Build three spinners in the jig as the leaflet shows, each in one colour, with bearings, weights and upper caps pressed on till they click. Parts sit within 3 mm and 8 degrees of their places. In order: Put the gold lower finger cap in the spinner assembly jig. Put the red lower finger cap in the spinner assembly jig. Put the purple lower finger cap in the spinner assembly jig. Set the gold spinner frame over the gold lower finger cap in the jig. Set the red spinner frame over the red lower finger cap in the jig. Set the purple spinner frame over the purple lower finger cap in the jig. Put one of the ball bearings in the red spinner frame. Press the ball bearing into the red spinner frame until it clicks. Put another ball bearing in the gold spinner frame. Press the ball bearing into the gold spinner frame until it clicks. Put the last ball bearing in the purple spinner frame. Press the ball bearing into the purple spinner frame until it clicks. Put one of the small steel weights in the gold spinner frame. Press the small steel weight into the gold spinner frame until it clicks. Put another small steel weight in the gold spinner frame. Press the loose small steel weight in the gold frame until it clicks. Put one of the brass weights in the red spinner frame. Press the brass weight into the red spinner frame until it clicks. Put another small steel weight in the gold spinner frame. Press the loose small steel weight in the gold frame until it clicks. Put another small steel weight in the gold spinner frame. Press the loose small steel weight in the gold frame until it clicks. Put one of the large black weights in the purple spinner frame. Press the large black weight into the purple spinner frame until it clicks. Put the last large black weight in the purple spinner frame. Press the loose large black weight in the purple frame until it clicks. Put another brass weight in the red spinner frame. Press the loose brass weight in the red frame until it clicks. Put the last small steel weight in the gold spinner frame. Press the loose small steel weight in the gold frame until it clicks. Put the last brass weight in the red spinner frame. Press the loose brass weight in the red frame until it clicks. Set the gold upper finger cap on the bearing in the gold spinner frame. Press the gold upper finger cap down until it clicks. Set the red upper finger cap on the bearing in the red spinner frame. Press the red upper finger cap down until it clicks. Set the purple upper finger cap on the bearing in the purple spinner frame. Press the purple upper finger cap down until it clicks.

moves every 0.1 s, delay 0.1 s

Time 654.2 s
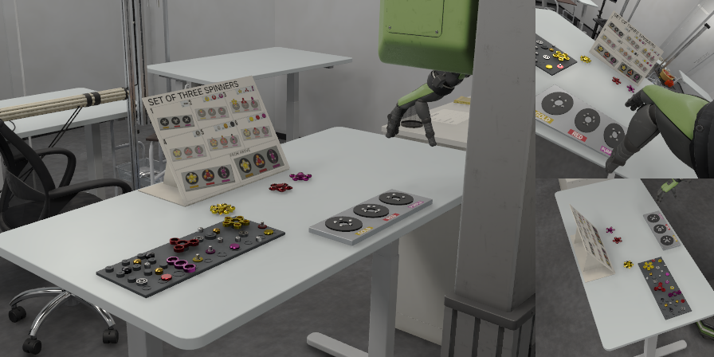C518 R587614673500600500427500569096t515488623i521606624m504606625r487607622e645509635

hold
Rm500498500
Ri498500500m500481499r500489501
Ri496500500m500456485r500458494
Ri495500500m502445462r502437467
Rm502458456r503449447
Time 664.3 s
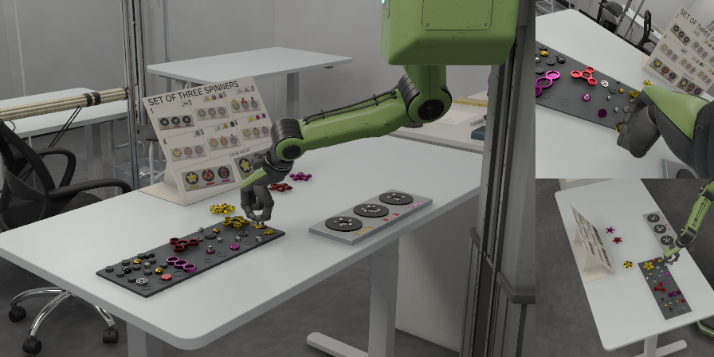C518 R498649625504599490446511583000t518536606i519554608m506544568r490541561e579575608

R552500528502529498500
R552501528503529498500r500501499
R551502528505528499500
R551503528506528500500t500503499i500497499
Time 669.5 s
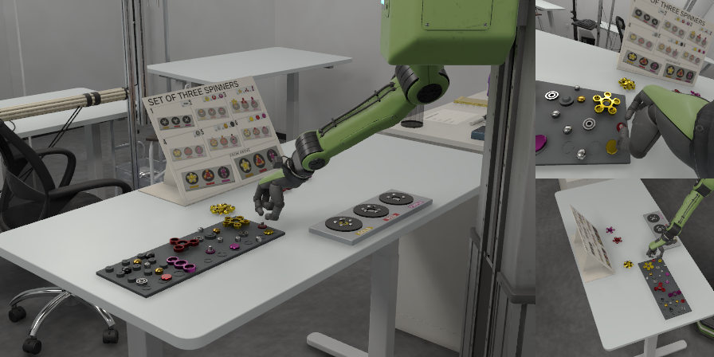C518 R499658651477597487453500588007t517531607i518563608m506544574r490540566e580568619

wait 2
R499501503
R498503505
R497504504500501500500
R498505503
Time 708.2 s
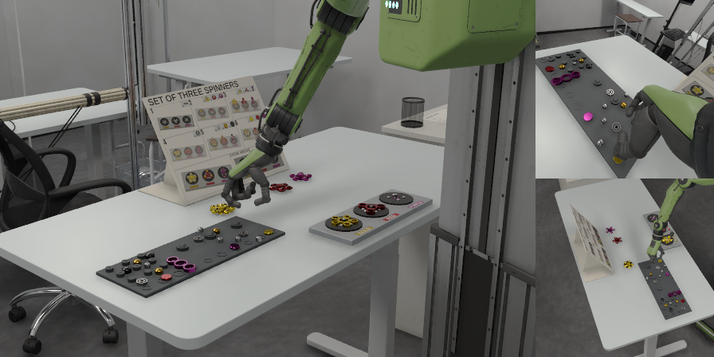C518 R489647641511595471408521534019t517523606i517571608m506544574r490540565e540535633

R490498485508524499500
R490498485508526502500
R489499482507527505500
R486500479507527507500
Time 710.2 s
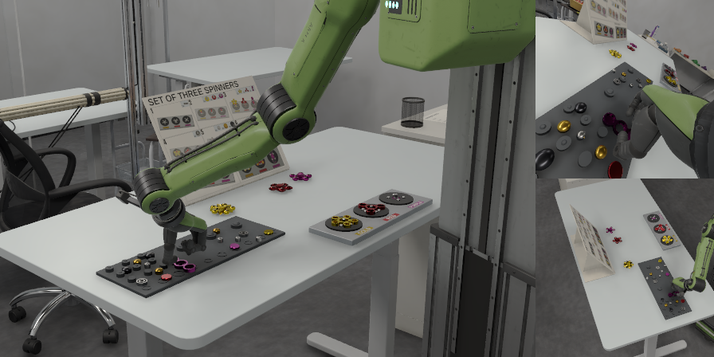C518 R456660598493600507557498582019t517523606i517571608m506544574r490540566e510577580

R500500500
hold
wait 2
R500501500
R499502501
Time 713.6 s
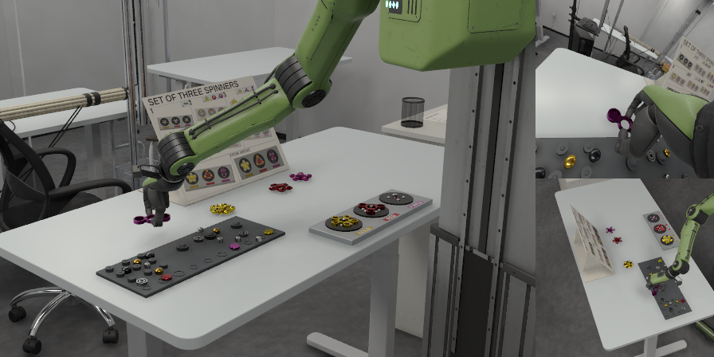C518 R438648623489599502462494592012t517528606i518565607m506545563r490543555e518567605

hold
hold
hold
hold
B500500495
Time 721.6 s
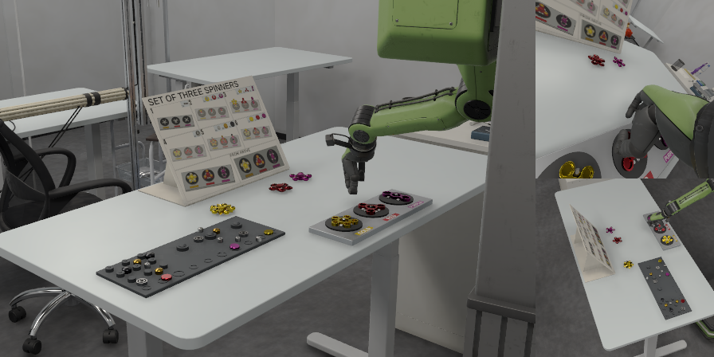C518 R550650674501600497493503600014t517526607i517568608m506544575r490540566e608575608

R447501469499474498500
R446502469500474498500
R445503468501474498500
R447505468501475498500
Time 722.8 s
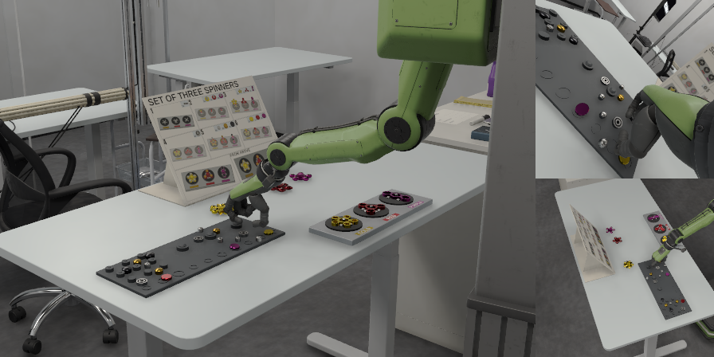C518 R490659641507599511413501548014t517526606i517568608m506544575r490540566e567584589

R499502498
R500500499500500500500
hold
R500500500
hold
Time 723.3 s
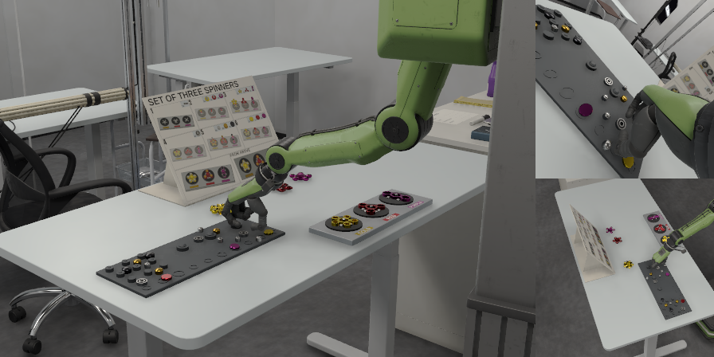C518 R489660640506599512412500547014t517526606i517568608m506544575r490540566e566584589

hold
R498501501
R497503502
R496504502
R497505501
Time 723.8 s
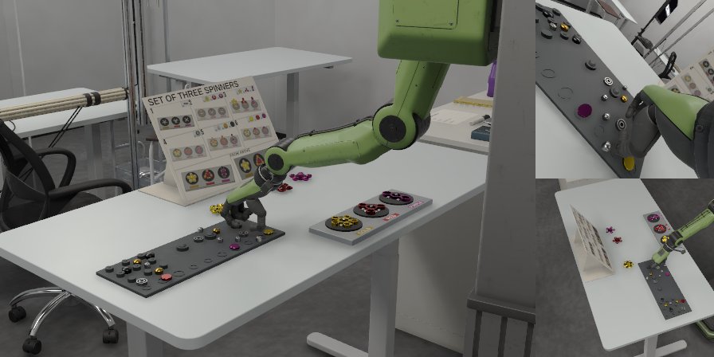C518 R488661641506599512412500547014t517526606i517568608m506544575r490540566e565584589

R499506500
R500507500t500504500i500496500
R500505500t501505500i501495500
Ri501495500
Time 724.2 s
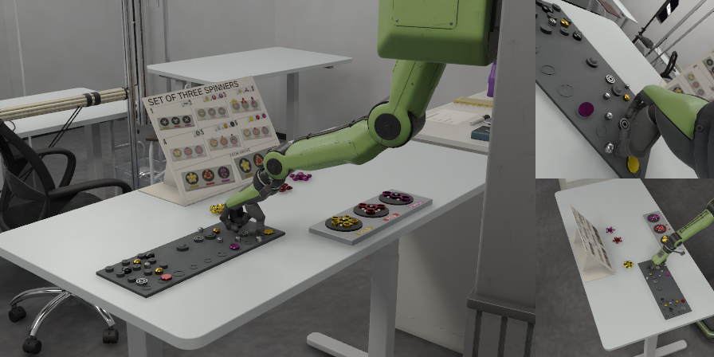C518 R488663641506599511412500547012t517528607i517566608m506544575r490540566e563583590

R500501500i500495500
Ri500496500
Rt500499499i500498499m500500499r500500499
Rt500501498i501497497m500500497r500500497
Ri501497498
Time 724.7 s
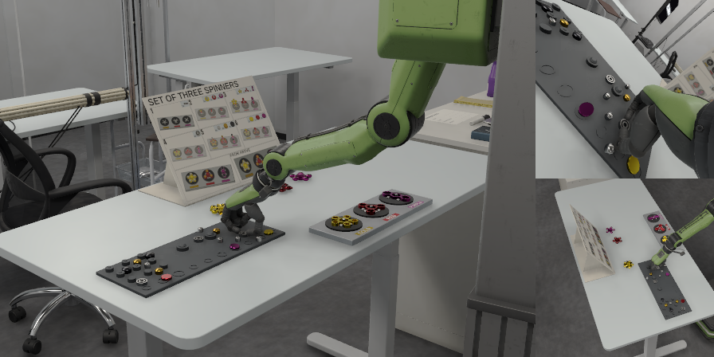C518 R487663641506599512412500547008t518530607i518562608m506544574r490540566e562583591

Rt500504499i500496499m500500497r500500497
Rm500500497r500500497
R500496499i501495499m500500497r500500497
R501491500i501495498m500500497r500500497
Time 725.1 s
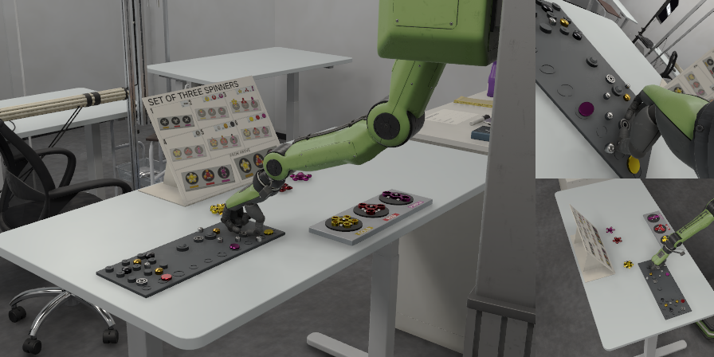C518 R488663641506599511412500547008t518530606i518562608m506544570r490540562e562583591

R505482503500502500500
R513476506500504500500m500500497r500501498
R529479512499508500500
R542484518499512499500
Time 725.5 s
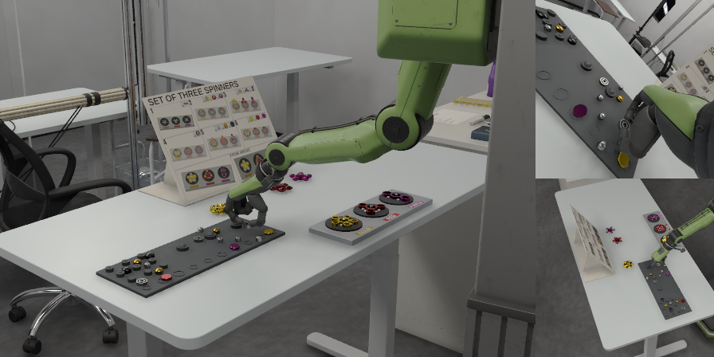C518 R490657642507599511413500550007t518530607i518562608m506544567r490541559e568584589

R548489521499513500500m500501498r500501498
R549493521500513500500
R550496521500513500500
R550497522501513500500
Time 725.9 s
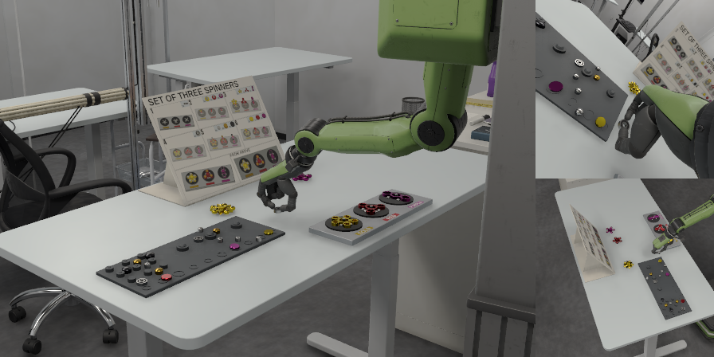C518 R510651650509599509424501565008t518530607i518562608m506545564r490542557e585585592

R550498522501512499500
R549498522501512499500
R550500522501513500500
R550501522501513500500
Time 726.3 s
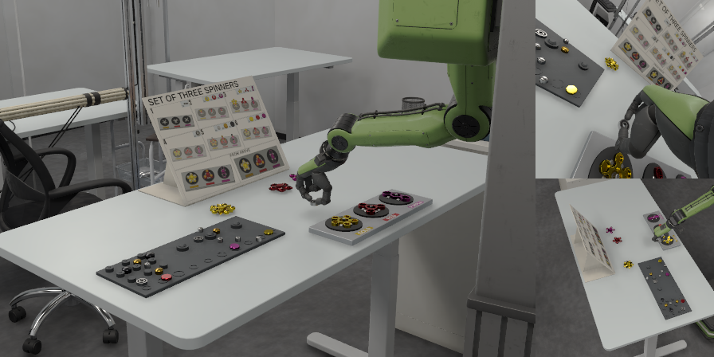C518 R532650659511599508438500578008t518530607i518562608m506545564r490542557e602581598

R549503521501512500500
R548504521501511500500
R544506519501510500500
R536507516500509500500
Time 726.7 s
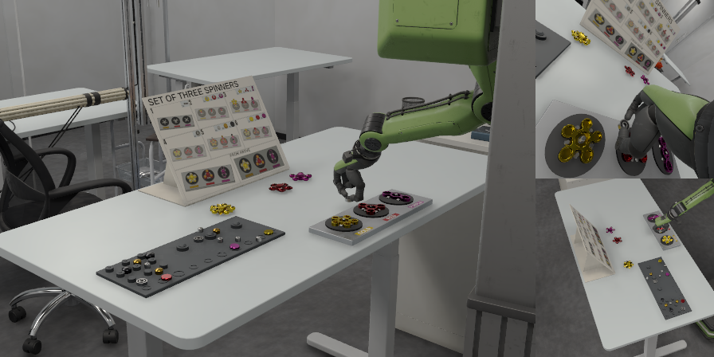C518 R554652668511599507454499589008t518530607i518562608m506545564r490542557e615574604

R524508511500506500500
R513507507500503499500
R505504503
hold
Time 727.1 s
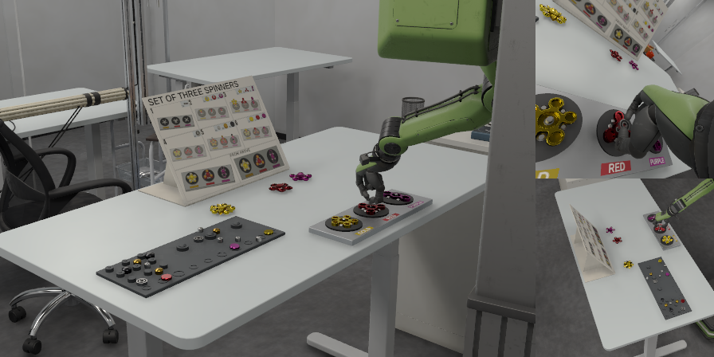C518 R566655673512599506462499593008t518530607i518562608m506545564r490542557e619571606

R500500500
hold
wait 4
R500501499
R500502499
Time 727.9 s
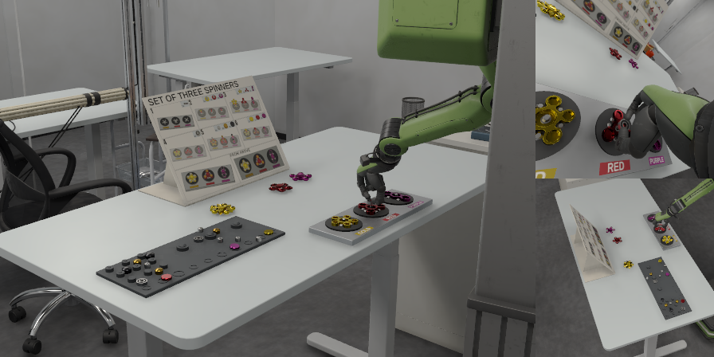C518 R566656673513599506462499593008t518530607i518562608m506545564r490542557e619571606

R500503500
R499504500
R499506500500500501500
R500506500
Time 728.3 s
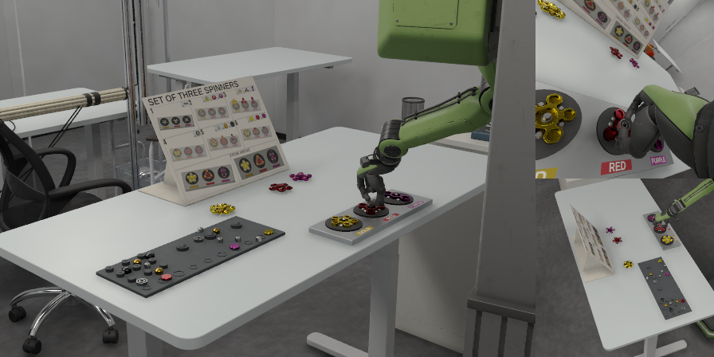C518 R566657673512599505462500593008t518530607i518562608m506545564r490542557e618572606

R501505500500499500500t500502498i501496498
Rt500501500i500499500
R500501500t500499500i500501500
Rt500497500i500502500
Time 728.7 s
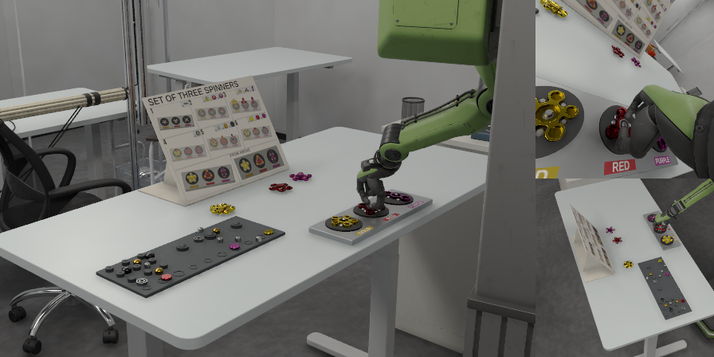C518 R566659673512599505461500592008t518530607i518562608m506545564r490542557e617572605

Rt500496501i500504500
Rt500498500
hold
Ri499501500
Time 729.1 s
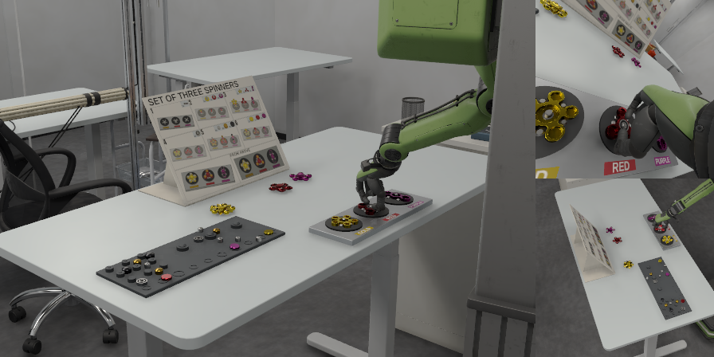C518 R566659673512599505461500592013t518527607i518565608m506545564r490542557e617572605

Ri499501500
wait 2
R500499500
R500497500500501500500t500505500i501496500m500499510r500498509
R500496500499504502500i501495500
R500497499499507504500t500505500i501495500
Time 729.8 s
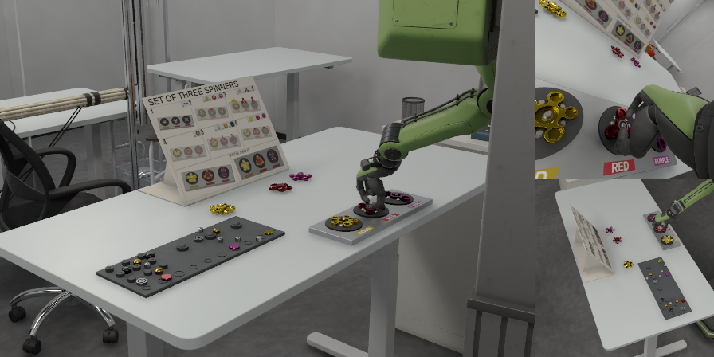C518 R566658673512599505463500593009t518529607i518564608m506543569r490541561e617572606

R500499499498508505500i500495500
R501501500498508504500i500497500
R501502500499507503500t500501500
R500501500499505503500t500500499i500499499
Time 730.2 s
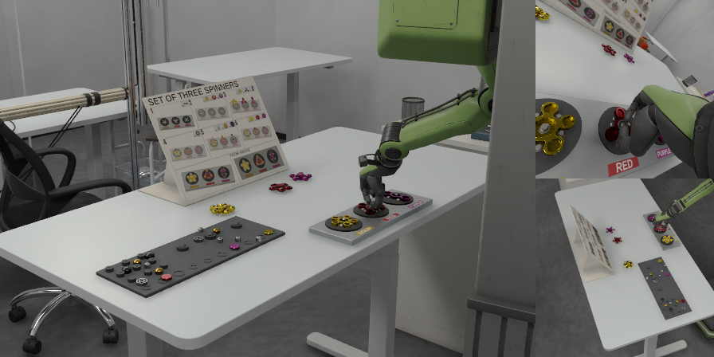C518 R566658672505600502474500597003t518533607i518559608m506544574r490540566e617572606

R500502499t500503497i501495497m500500499r500500499
R500503499t500502500i500499500m500500501r500500501
R501505500t501504498i501496498m500500499r500500499
R503508501499500499500t500500501i500502501m500500501r500500501
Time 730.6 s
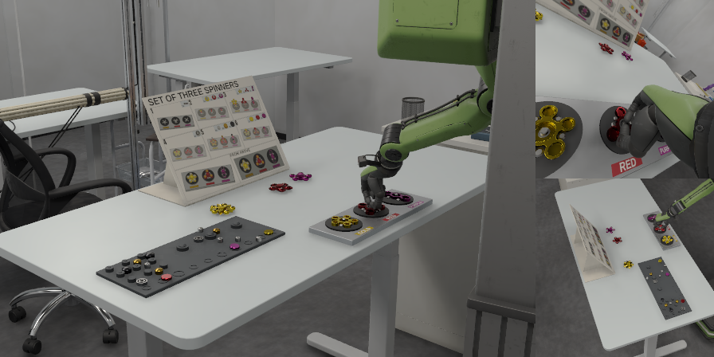C518 R566659672503600501477500597000t518535606i519557607m506543574r490540566e617572605

R505510500i499503502
R506511500499501498500t499499502i499504503
R507513501t499498503i498504504
R508514501t500500502i499501503m500500499r500500499
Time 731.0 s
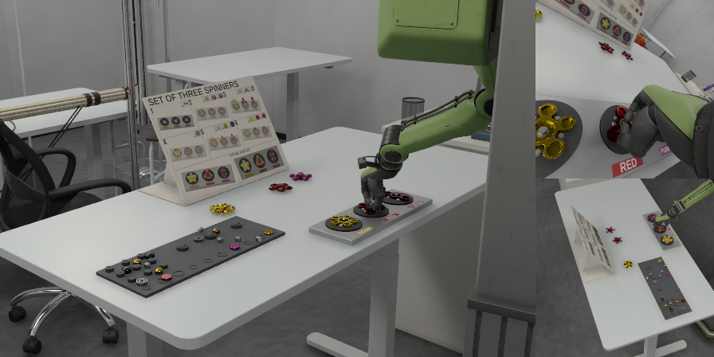C518 R566660672504600501477500597000t518537604i519556605m506543574r490540566e616573605

Rt500502501i500500502m500500498r500500498
Rm500500497r500500497
Rm500500497r500500497
Rm500500497
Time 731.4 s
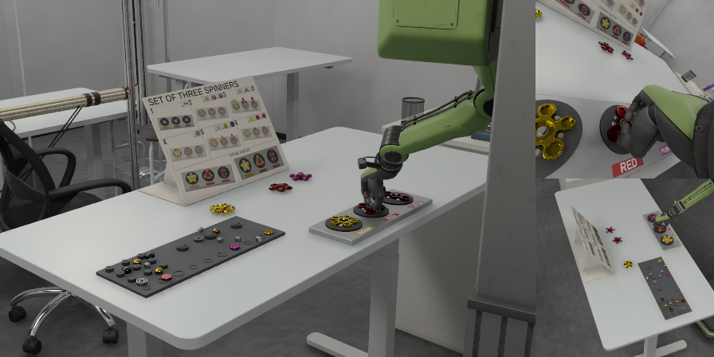C518 R566660673504600501477500597000t518537603i519556604m507544572r490540564e615573606

hold
R508514501498501498500r500501499
hold
hold
R509515501
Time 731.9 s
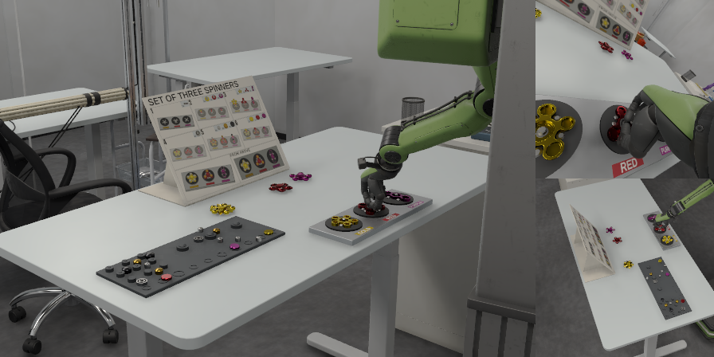C518 R566660673504600501477500597000t518537603i520556603m507544570r490541562e615573606

R509516501
hold
hold
R507510500t500501501i500500502
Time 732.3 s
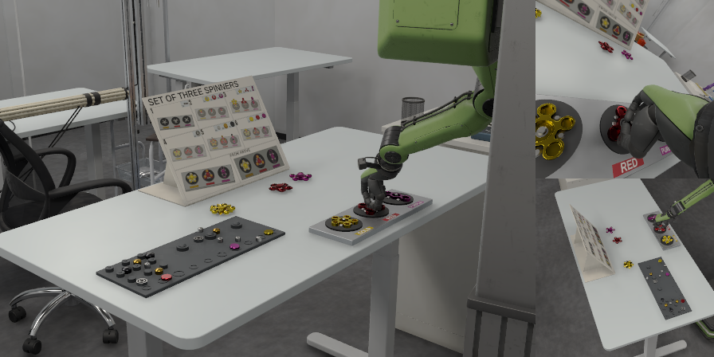C518 R566660673504600501477500597000t518537603i520556603m507544570r490541562e615573606

R504505500499500499500t500499500i500499500
R501499500t500498500i500501500
R499494499500500501500t500497500i500502500
R498488499501500501500
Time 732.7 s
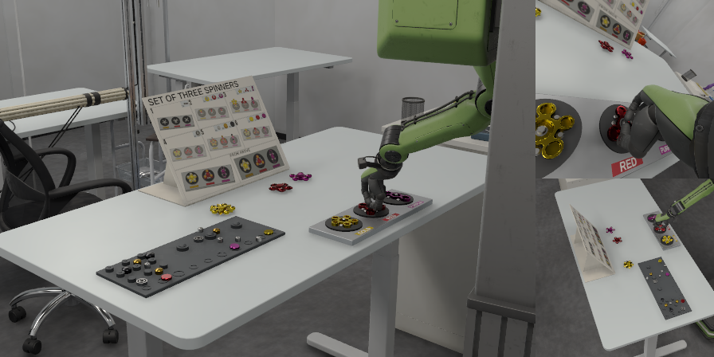C518 R566660672504600500477501597000t518536603i520557603m507544570r490541562e616573605

R497485498t500494502i499505502m500500502r500499502
R489483495501498500500t499492503i498508503m500500503r500499503
R477482492501496500500i498508504m500500504r500499503
R464486486500493500500r500500502
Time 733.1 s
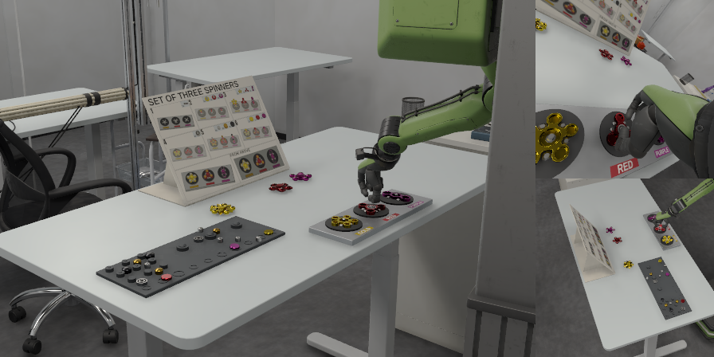C518 R563653671503600502475499597009t517529605i518564605m507543572r490540564e619571606

R454491481499491500500t500498501
R450494480499490500500r500500501
R450495479499489500500
R450497479498489501500
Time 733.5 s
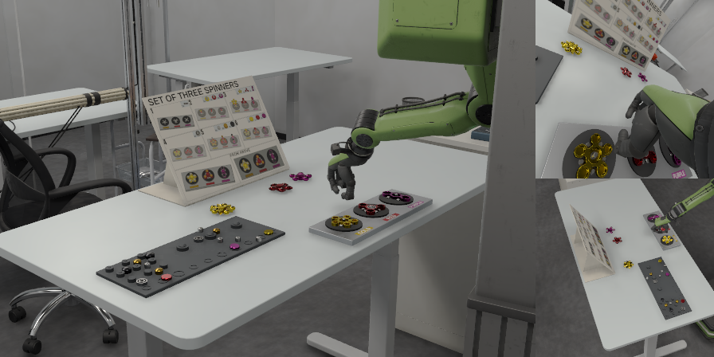C518 R543649664503600501462500593014t517527606i518567607m507544574r490540566e612576602

R450499480498489501500
R450499480499488501500i500501500
R450499479499488501500
R450500479499488501500
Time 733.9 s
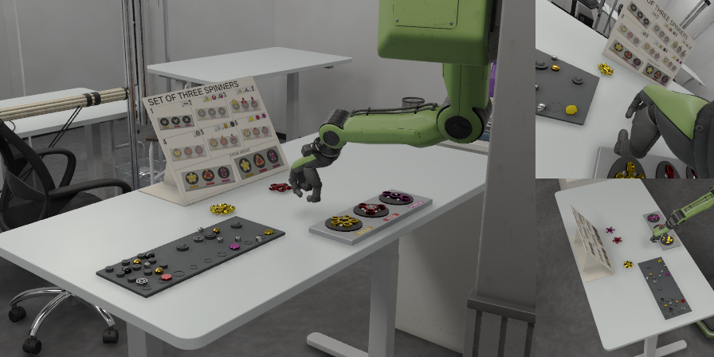C518 R521648655502600500447501585014t517526606i517567607m507544574r490540566e597582597

R450501479499488501500
R450501479498488500500
R449501479498488500500
R449502480499488501500
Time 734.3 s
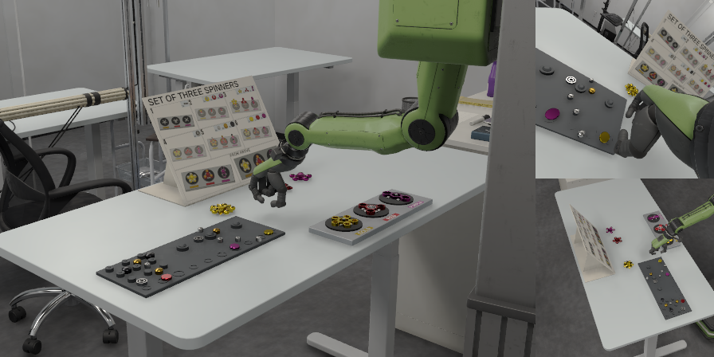C518 R499648646502600498432503573014t517526606i517568607m507544574r490540566e579585592

R450503480500488501500
R450504479500487501500
R452505479501488501500
R457507482501489501500
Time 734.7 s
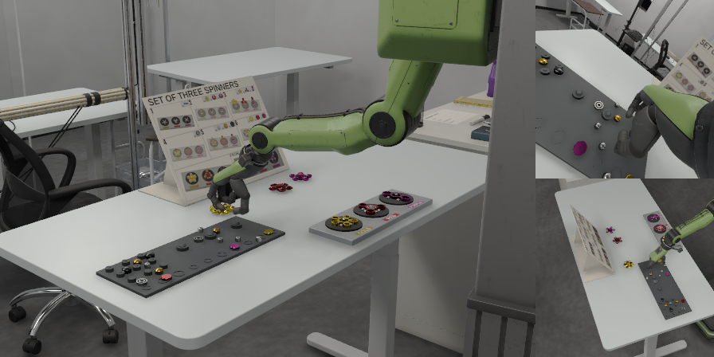C518 R477650638501600498419502559014t517526606i517568607m507544574r490540566e560582590

R466508485502491501500
R479507490501494501500
R491506495501497501500
R497503498
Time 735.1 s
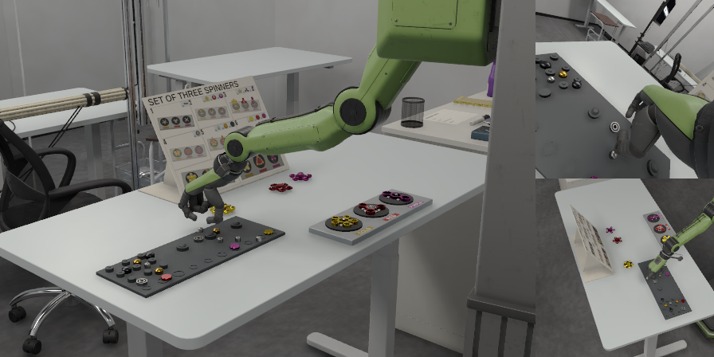C518 R464653633501600500413501549014t517526606i517568607m507544574r490540566e546577590

hold
R500500500
hold
R500501500
R500505500e500505500
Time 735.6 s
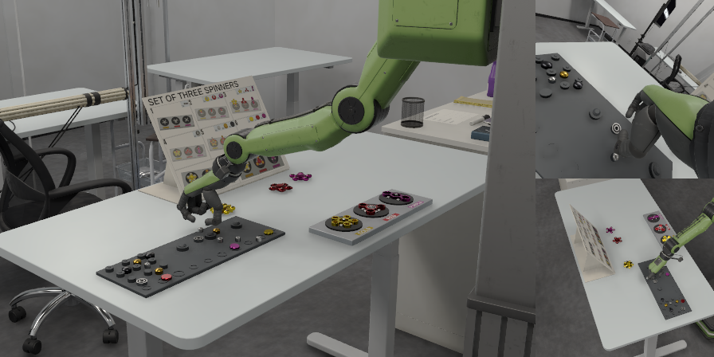C518 R464654632500600500413500549014t517526606i517568607m507544574r490540566e545576591

R500512500e500512500
R500516500e500516500
R500513500e500514500
R500506500e501508500
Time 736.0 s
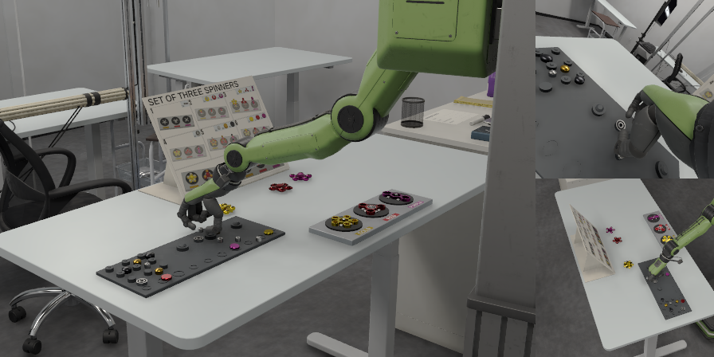C518 R464659632500600500413500549014t517526606i517568607m507544574r490540566e545581591

hold
hold
hold
hold
hold
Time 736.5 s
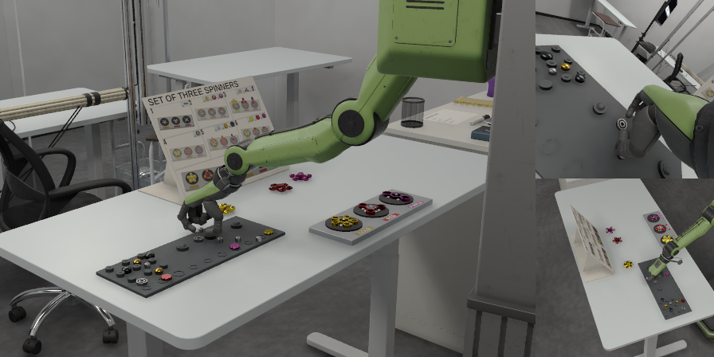C518 R464660632500600500413500549014t517526606i517568607m507544574r490540566e545583591

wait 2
R498501501
R496503502
R496504502
R497505502
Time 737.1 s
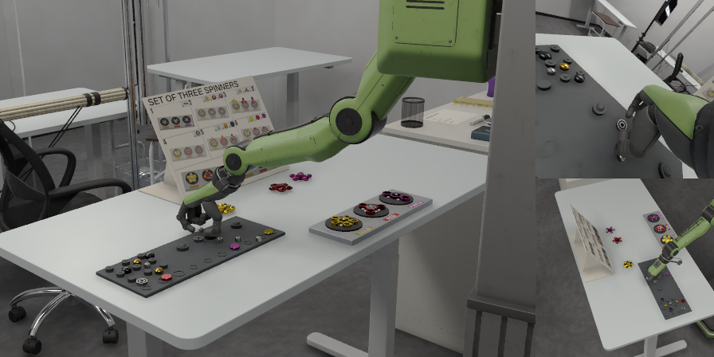C518 R463660633500600500413500549014t517526606i517568607m507544574r490540566e544582591

R499506501
R500506500t500504500i500496500
R500505500t500505500
R500503500i500495500
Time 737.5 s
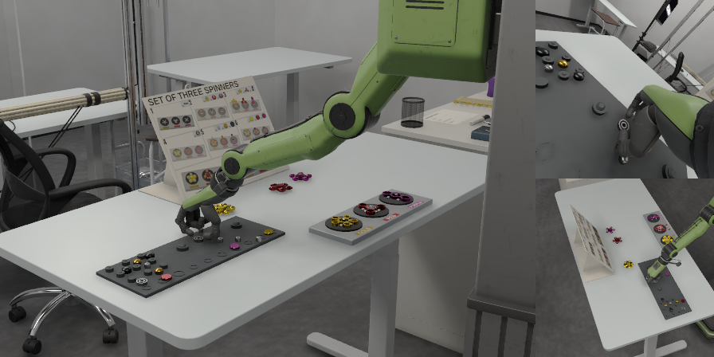C518 R462663633500600500413500549013t517527606i517567607m507544574r490540566e541580593

Ri500495500
R500500500t501500500
Rt500499499i500499499
Rt500502498i500498498m500500497r500500497
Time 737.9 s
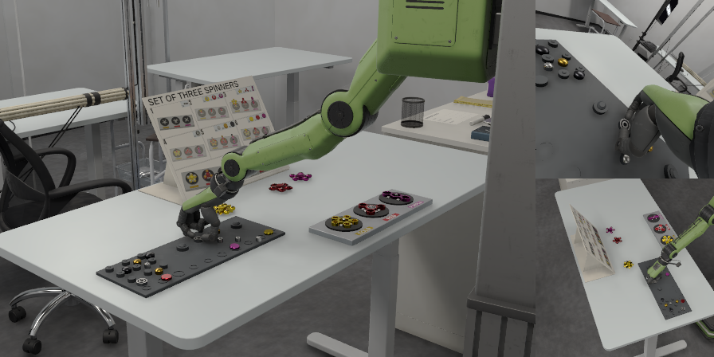C518 R462664633500600500413500549008t517530607i518562608m507544574r490540566e540579593

hold
Rt500504499i500497499m500500497r500500497
Rm500500497r500500497
R500498500i501496499m500500497
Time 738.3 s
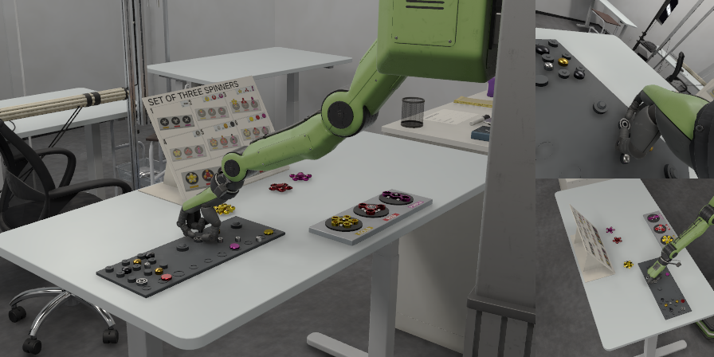C518 R462664633500600500413500549007t517531606i518563607m507544571r490540563e540579593

R500494500m500500497r500500497
R500487500m500500497r500501497
R503482500499501500500
R515480503499504500500m500501497
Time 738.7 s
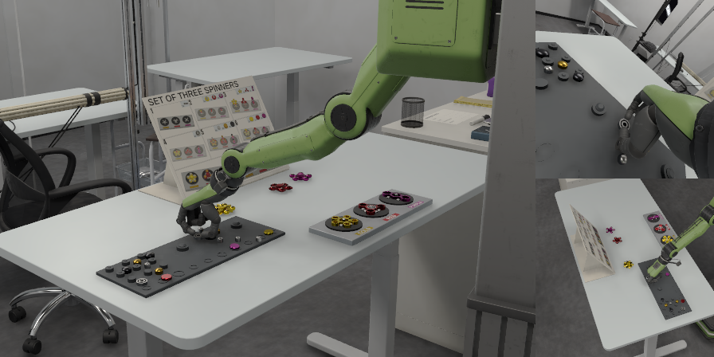C518 R462661633500600500413500549007t517531606i518562608m507544567r490540559e543581592

R529483506499506500500r500501499
R540487509499509500500
R547489511499510500500
R550492511500511500500
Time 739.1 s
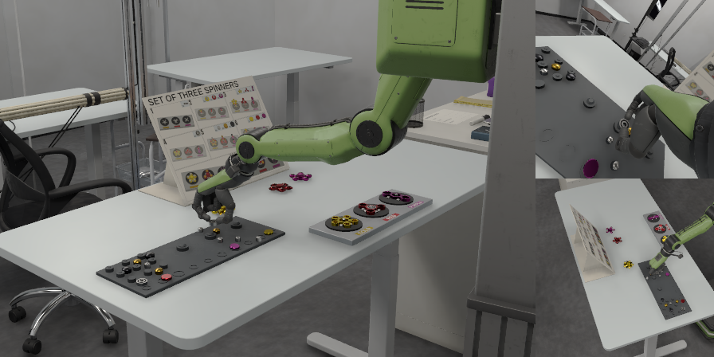C518 R473653636500600499418501557008t517531607i518562608m507545564r490542558e556588589

R551495511500511500500
R550497512501510500500
R551497512501510500500
R551499512501510500500
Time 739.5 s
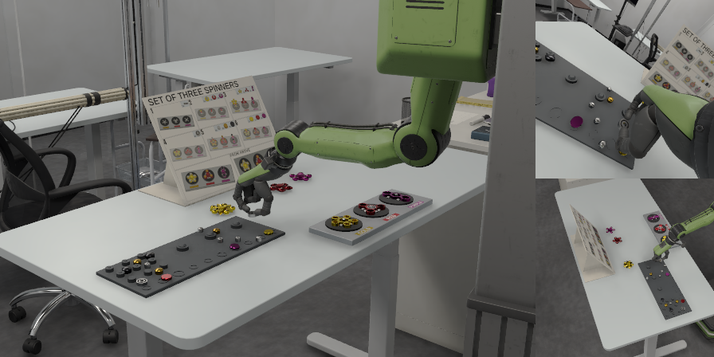C518 R496651640499600499428500569008t517531607i518562608m507545564r490542558e577592588

R551500512501510500500
R551501512501509500500
R551502511501509499500
R550503511500509499500
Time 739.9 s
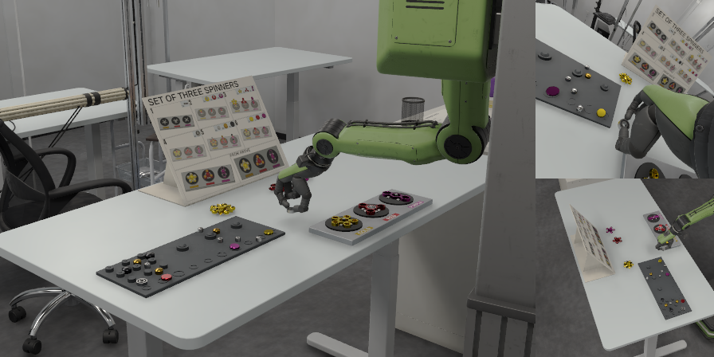C518 R518650645499600501439499579008t517531607i518562608m507545564r490542558e598590590

R549504512500508499500
R544506511500507500500
R536508509500505500500
R524509506500503499500
